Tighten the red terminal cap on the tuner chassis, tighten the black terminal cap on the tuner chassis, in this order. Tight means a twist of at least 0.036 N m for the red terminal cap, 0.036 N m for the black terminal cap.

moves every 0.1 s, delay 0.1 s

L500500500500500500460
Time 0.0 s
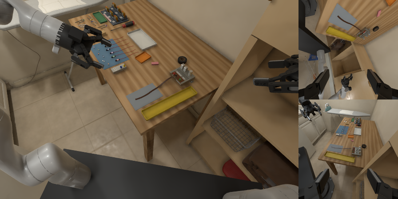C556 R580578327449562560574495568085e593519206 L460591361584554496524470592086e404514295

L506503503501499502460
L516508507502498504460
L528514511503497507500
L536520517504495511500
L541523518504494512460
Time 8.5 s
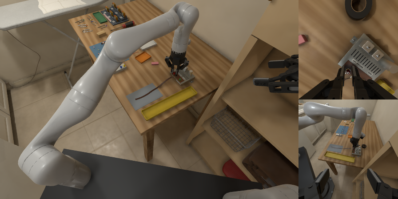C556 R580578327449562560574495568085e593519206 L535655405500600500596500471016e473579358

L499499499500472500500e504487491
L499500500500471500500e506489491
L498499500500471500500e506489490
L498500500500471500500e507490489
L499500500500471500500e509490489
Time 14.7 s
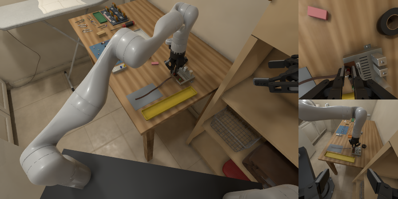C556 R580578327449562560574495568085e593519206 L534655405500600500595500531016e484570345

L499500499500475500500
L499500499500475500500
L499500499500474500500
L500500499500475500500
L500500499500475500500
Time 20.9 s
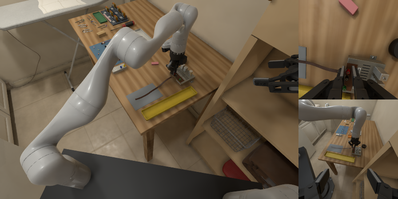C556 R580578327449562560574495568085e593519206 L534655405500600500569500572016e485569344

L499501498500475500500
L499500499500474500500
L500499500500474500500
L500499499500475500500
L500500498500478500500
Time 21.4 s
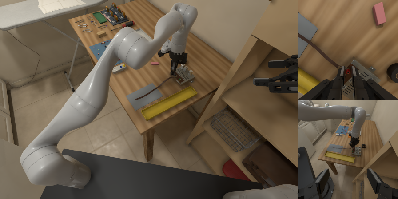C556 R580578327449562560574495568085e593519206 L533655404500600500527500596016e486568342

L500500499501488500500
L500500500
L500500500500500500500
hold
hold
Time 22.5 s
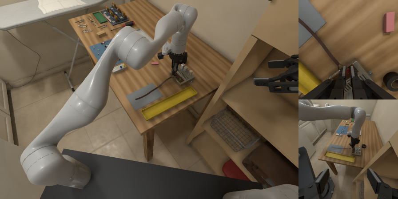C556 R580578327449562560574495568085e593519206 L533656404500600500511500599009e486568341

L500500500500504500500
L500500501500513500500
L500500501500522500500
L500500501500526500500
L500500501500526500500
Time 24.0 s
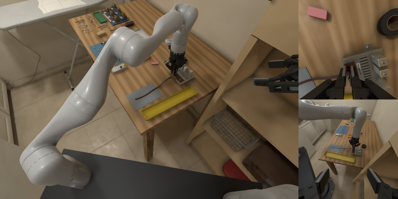C556 R580578327449562560574495568085e593519205 L534656405500600500597500522009e483569345

L501500500500526501500
L501500500500526501500
L501500500500526500500
L501500500500522499500
L501500500500512500500
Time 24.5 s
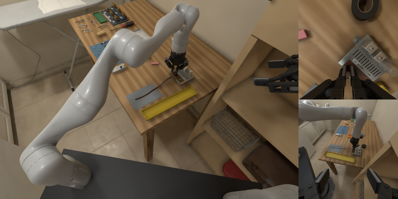C556 R580578327449562560574495568085e593519206 L535656405500600500596500474009e484571346

hold
hold
L500500500500500500510
L500500500500500500508
hold
hold
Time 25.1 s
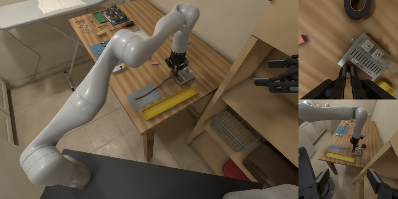C556 R580578327449562560574495568085e593519206 L535656405500600500595500467009e483571346

hold
hold
hold
L500498500500492500500
L499495500500482500500
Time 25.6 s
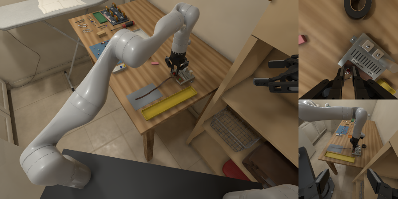C556 R580578327449562560574495568085e593519206 L535656405500600500595500469017e483571346

L499493500500476500500
L499493500500474500500e503497496
L499495498500474500500e503495494
L501496496500475500500e502494494
L502497494500475500500e502494494
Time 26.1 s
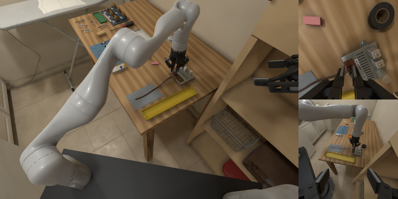C556 R580578327449562560574495568085e593519206 L535652405500600500599500515017e484570345

L503499493500475500500e503494493
L503499493500475500500e504494492
L504499493500475500500
L505500493500475500500
L506502493500475500500
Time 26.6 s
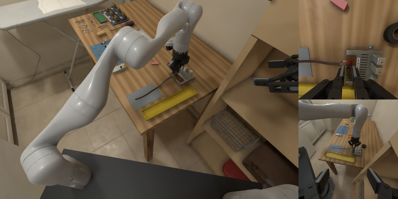C556 R580578327449562560574495568085e593519206 L537652401500600500580500560017e486567341

L505503496500475500500
L503503498500475500500
L502504499500475500500
L502505499500475500500
L501505501500475500500
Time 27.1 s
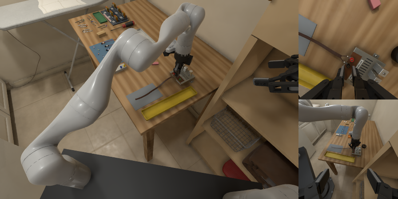C556 R580578327449562560574495568085e593519206 L539654399500600500538500592017e489568339

L500505502500476500500
L500504501500483500500
L501502500500491500500
hold
hold
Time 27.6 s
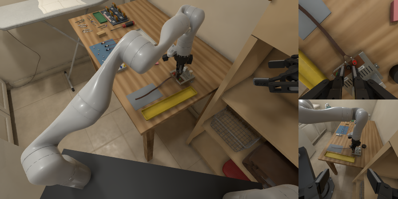C556 R580578327449562560574495568085e593519206 L539655399500600500512501599017e490570339

L499500500501500500483
hold
hold
hold
L500500501
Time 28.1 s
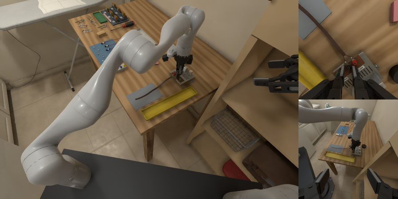C556 R580578327449562560574495568085e593519206 L539655399500600500512500599013e490569338

hold
hold
L500500499499508500500
L500500499499520500500e491497507
L499500498500527500500e486495510
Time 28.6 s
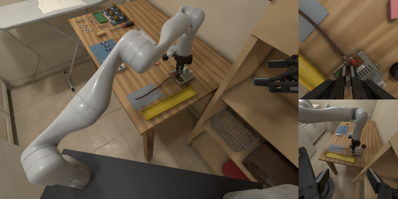C556 R580578327449562560574495568085e593519206 L539655399500600500521500598009e490569339

L499500498500528500500e485496512
L499500498499528500500e485498513
L499501499499528500500e485501514
L499500499499528500500e486503514
L499500499499527500500e487504513
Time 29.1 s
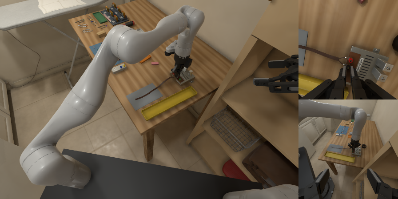C556 R580578327449562560574495568085e593519206 L538655399500600501573500569009e480567346

L499500499499526500500
L499500499499526500500
L499500499499526500500
L499500499500526500500
L499500500500526500500
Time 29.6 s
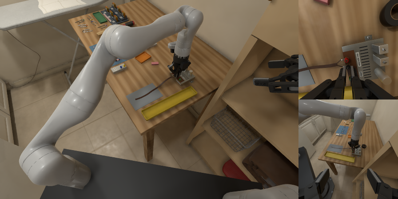C556 R580578327449562560574495568085e593519206 L538655398500600500596500529009e477567349

L499501500500527500500e492505508
L499501500500528500500e488508513
L499500500499528500500e488511514
L499500500499526500500e490512513
L499500500500516500500e494508508
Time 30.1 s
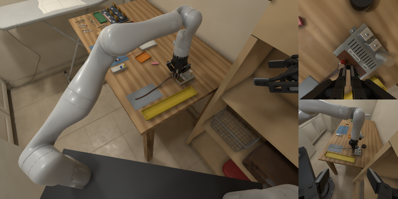C556 R580578327449562560574495568085e593519206 L537655398500600500597500477009e473569353

L500500500500506500500
hold
hold
L500500500500499500510
L500500500500499500507
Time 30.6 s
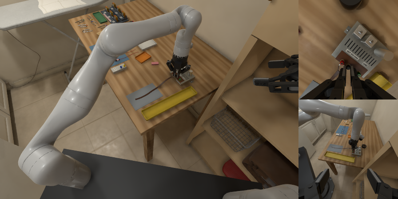C556 R580578327449562560574495568085e593519206 L537655398500600500595500468009e471571355

L500500500500500500500
hold
hold
hold
L500500500500498500500
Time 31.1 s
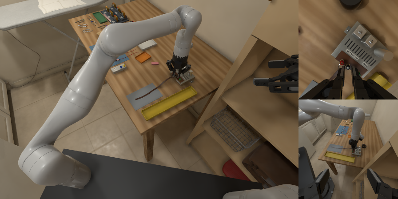C556 R580578327449562560574495568085e593519206 L537655398500600500595500468016e471571355

L500500500500489500500
L501500500500479500500
L502500500500475500500
L502500500500474500500
L501500500500474500500
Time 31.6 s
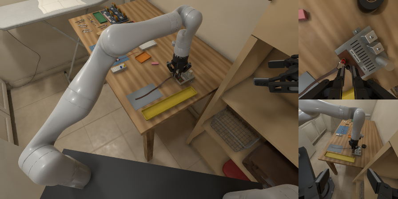C556 R580578327449562560574495568085e593519206 L537655398500600500600500499016e472571355

L501500500500475500500
L502500500500475500500
L501500501500475500500
L501500501500475500500
L501500501500474500500
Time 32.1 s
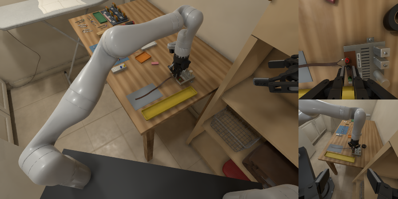C556 R580578327449562560574495568085e593519206 L538655398500600500588500547016e474571353

L501500500500474500500
L501501501500475500500
L501500501500475500500
L501500501500475500500
L501500501501475500500
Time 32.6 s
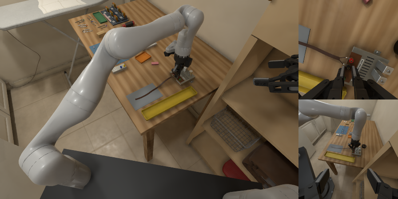C556 R580578327449562560574495568085e593519206 L538655399500600500555501583016e476571352

L501500501501475500500
L501499501500474500500
L500499502500476499500
L499501501500486500500
L499501501500495500500
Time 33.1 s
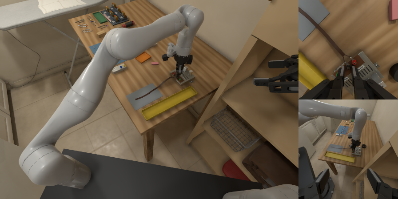C556 R580578327449562560574495568085e593519206 L539655399500600500513500599016e477571351

L500500500
hold
L500499500500501500484
hold
hold
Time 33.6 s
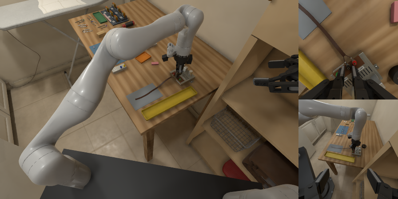C556 R580578327449562560574495568085e593519206 L539655400500600500511500599016e477571351

hold
hold
hold
L500501500500502500500
L500501499500511500500
L500501499500521500500
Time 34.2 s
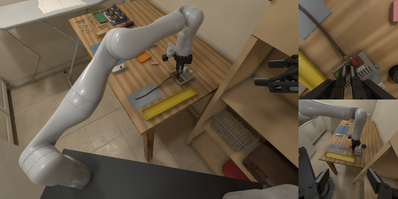C556 R580578327449562560574495568085e593519206 L539655400500600500512500599009e477571351

L500501499500525500500
L500501499500525500500
L500501499500525500500
L499501499499526500500
L499501499499526500500
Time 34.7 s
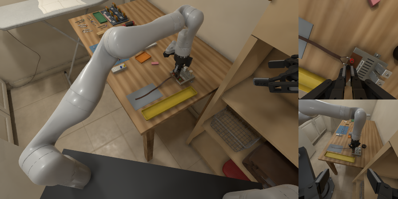C556 R580578327449562560574495568085e593519206 L539655399500600501554499584009e476570351

L499501499500525500500e496503505
L499501499500525500500
L499501499500526500500
L499501499499526500500
L499501499499526500500
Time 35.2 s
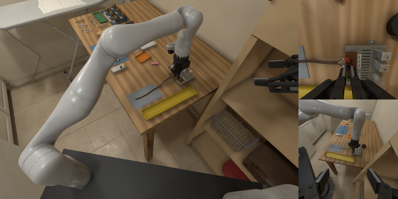C556 R580578327449562560574495568085e593519206 L538655398500600501588499547009e473570353

L499501500500525500500
L499501500500525500500
L499501500500526501500
L499501500500526501500
L499501500500525500500
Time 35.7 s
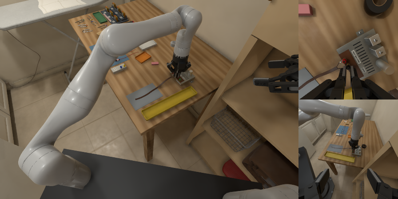C556 R580578327449562560574495568085e593519206 L537655398500600500600500494009e472571355

L499501500500523500500
L499501500500515500500
L500501500
hold
hold
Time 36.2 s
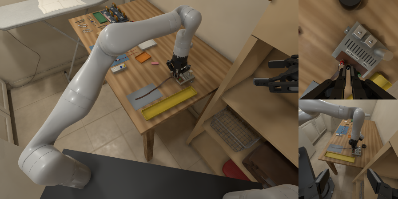C556 R580578327449562560574495568085e593519206 L537655398500600500594500467009e471571355

L500501500500500500510
L500501500500500500507
hold
hold
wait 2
L501499500500494500500
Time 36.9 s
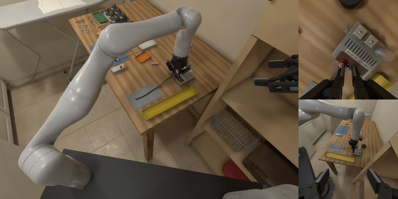C556 R580578327449562560574495568085e593519206 L537656398500600500594500467016e471571355

L501499500500483500500
L501500499500476500500
L501499500500475500500
L502499501500474500500
L502500501500474500500
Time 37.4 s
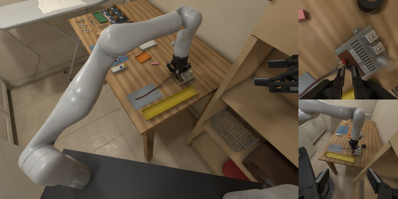C556 R580578327449562560574495568085e593519206 L537656398500600500600500498016e472571354

L501501500500475500500
L501501500500474500500
L501499500500474500500
L501499501500475500500
L501500501500475500500
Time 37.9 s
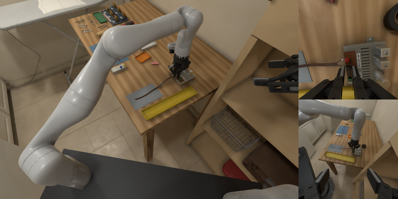C556 R580578327449562560574495568085e593519206 L538656398500600500588500547016e474571353

L501500501500474500500
L501501501500474500500
L501500501500475500500
L501500501500475500500
L501500501501475500500
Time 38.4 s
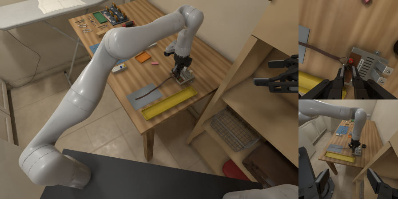C556 R580578327449562560574495568085e593519206 L539655399500600499556501583016e476571352

L500500501501474500500e499500501
L500500501500474500500e499501501
L500500502500480500500
L500500501500491500500
L501500499
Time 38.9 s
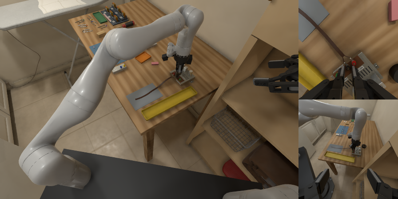C556 R580578327449562560574495568085e593519206 L539655400500600500512500599016e477571351

hold
hold
hold
L500500500500500500484
hold
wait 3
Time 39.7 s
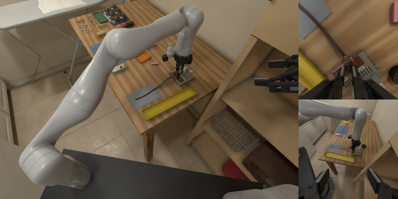C556 R580578327449562560574495568085e593519206 L539655400500600500511500599016e477571351

hold
hold
hold
L500500500500502500500
L500500499500511500500
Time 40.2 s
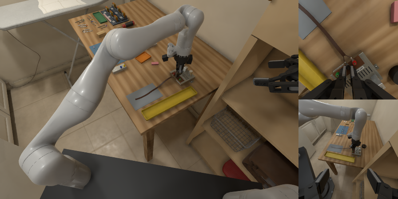C556 R580578327449562560574495568085e593519206 L539655400500600500511500599009e477571351

L500500499500521500500
L500500499500525500500
L499500499500526500500
L499500499500526500500
L499500499499526500500
